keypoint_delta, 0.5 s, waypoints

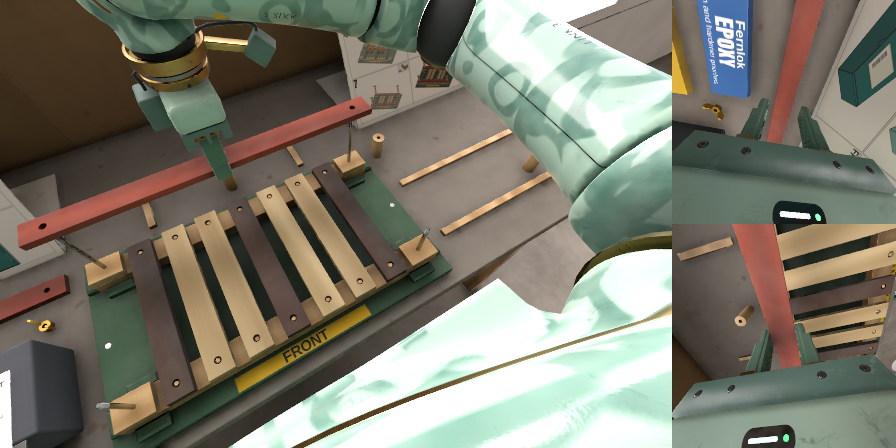R -154 306 283, -1 100 0, 49 0 -87, 31. L -608 403 57, 0 100 -1, -49 1 87, 42. Base. Head -30 59. Camera 1285, 0 86 52, 100 0 0

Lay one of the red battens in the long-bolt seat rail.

R499513499515499473484499527 L500500500 B500500500
